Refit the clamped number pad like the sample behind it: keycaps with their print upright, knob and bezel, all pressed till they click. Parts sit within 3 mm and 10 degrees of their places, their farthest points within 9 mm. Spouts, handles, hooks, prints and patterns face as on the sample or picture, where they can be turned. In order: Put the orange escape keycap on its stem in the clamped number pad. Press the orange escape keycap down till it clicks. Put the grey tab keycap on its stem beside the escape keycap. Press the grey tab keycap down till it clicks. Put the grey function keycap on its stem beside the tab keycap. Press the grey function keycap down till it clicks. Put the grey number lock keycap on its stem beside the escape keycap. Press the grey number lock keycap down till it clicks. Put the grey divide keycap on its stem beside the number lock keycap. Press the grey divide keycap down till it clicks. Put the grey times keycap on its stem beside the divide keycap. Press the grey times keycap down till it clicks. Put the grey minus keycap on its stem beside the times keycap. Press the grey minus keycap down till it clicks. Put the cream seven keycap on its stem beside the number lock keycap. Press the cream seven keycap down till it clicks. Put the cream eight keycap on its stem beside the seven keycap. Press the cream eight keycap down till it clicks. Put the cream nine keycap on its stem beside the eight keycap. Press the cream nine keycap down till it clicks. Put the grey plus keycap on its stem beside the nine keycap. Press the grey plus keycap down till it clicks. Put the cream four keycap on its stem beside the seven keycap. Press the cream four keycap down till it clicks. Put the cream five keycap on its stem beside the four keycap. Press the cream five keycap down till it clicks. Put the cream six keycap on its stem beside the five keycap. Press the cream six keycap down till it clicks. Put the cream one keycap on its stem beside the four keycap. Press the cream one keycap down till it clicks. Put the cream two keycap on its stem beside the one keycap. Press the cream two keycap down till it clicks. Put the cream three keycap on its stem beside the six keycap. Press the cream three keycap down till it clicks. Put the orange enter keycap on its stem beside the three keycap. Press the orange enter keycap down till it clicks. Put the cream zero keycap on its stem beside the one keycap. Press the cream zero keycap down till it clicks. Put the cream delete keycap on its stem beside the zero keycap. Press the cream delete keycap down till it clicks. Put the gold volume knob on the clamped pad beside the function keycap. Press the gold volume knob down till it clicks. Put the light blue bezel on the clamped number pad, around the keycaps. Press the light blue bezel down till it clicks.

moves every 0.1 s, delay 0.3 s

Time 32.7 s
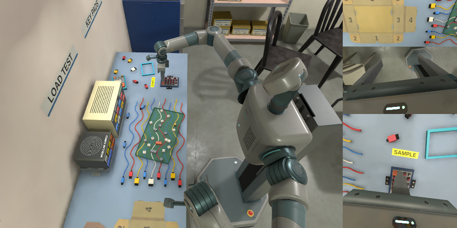C555 R482775517500600500505500600000e564703540 L516717285500600500491500600128e564675220

hold
hold
hold
hold
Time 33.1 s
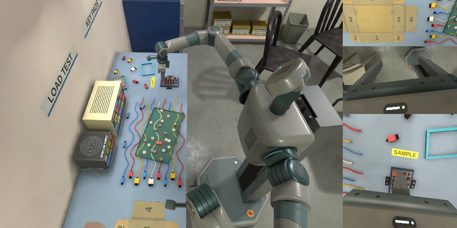C555 R482775517498600501505499600000e564703540 L517717284500600500491500600128e564675220

hold
R501512499
R501498498
R501489493499502499500
R502481484499504500526
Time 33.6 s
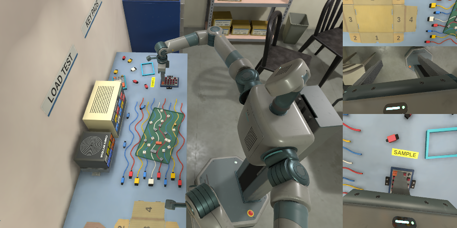C555 R482775517499600501505499600000e564703540 L517717284500600500491500600128e564675220

R503481466499508501500e493496499
R505485449500510501500e485498496
R505494437500512500500
R503498434500513500500
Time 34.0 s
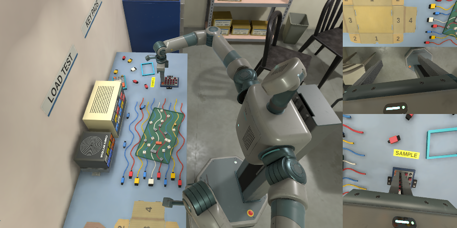C555 R482772514500600500508499600022e563703540 L516717285500600500491501600128e564675220

R503500433499513500500
R503500433499513500500
R504500433499513499500
R504499433499513499500
